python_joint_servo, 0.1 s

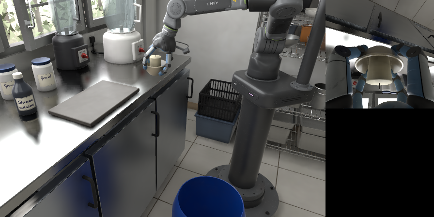R joints -61 52 -88 105 -120 -59 119, 559 -40 932, 33 -16 -93, 90 35 26, 79, tips 0 -47 146, 45 0 146, 0 49 146, -50 0 146. Camera 860 925 1297, -29 -82 -49, -95 33 1
arm.servo_j([-1.063, 0.911, -1.534, 1.829, -2.102, -1.026, 2.070])
arm.gripper.move(0.079)
arm.move_thumb(0.000, -0.047, 0.146)
arm.move_index(0.045, 0.000, 0.146)
arm.move_middle(0.000, 0.049, 0.146)
arm.move_ring(-0.050, 0.000, 0.146)

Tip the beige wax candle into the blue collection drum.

arm.servo_j([-1.261, 0.969, -1.567, 1.918, -2.086, -1.006, 2.207])
arm.gripper.move(0.064)
arm.move_thumb(0.000, -0.037, 0.144)
arm.move_index(0.029, 0.000, 0.143)
arm.move_middle(0.000, 0.033, 0.144)
arm.move_ring(-0.034, 0.000, 0.144)
